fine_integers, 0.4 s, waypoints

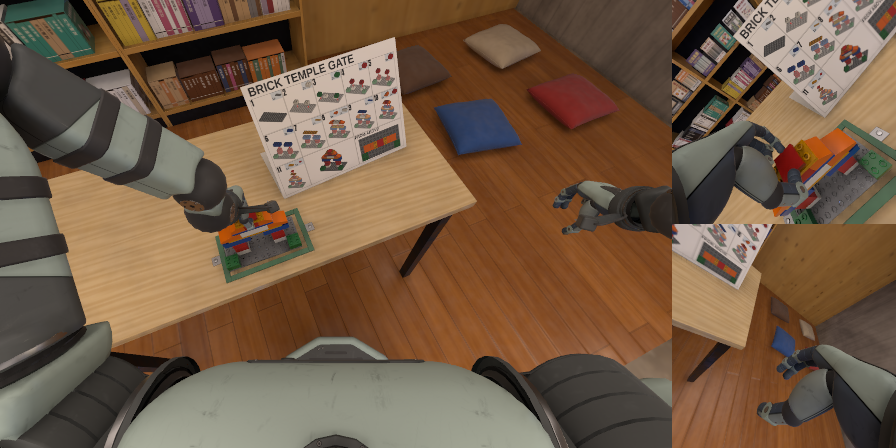R 388 -439 940, -1 0 -100, 98 -17 -1, 44, tips 13 11 105, 20 67 106, 5 68 105, -8 33 55. L 433 192 865, -2 -12 -99, -93 -37 6, 17, tips 15 -19 91, 14 -58 92, 5 -38 53, -8 -36 47. Base. Head 0 62. Camera 116 -1 1423, 47 0 -88, 0 -100 0
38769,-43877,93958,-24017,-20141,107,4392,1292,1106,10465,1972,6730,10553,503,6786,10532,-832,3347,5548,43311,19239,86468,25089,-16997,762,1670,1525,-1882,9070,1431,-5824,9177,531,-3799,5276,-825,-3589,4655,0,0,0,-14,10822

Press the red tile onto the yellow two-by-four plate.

38809,-43891,93960,-24017,-20140,104,4397,1286,1135,10463,1973,6722,10555,500,6867,10527,-834,3346,5558,43068,19421,86208,25130,-16927,622,206,1486,-2335,8824,1524,-5155,9022,532,-3801,5268,-820,-3499,4730,1,32,-4,-15,10816
